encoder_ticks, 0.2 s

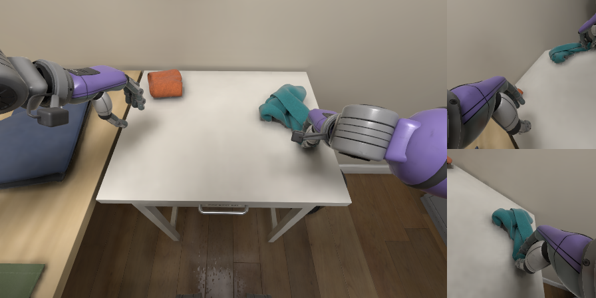R joints 87 62 -77 130 25 -80 84, 480 -209 799, 7 -1 -100, 98 -20 7, 2, tips 16 43 123, 20 61 126, 4 58 125, -13 53 122. L joints 68 69 -37 131 58 -60 28, 484 199 900, 14 -7 -99, -88 45 -16, 36, tips 15 -21 124, 21 -73 125, 4 -72 125, -13 -73 122. Torso joints 348. Base. Head 0 56. Camera 180 0 1215, 56 0 -83, 0 -100 0
3039,2750,1166,3524,2334,1141,3006,2,16,43,123,20,61,126,4,58,125,-13,53,122,2825,2836,1632,3533,2709,1364,2363,36,15,-21,124,21,-73,125,4,-72,125,-13,-73,122,348,0,0,2048,2048,2687

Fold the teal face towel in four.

3071,2754,1194,3552,2357,1121,2976,0,20,74,106,20,40,117,5,47,120,-13,54,122,2825,2836,1632,3533,2710,1365,2363,36,15,-21,124,21,-72,125,4,-72,125,-13,-73,121,348,0,0,2048,2047,2687
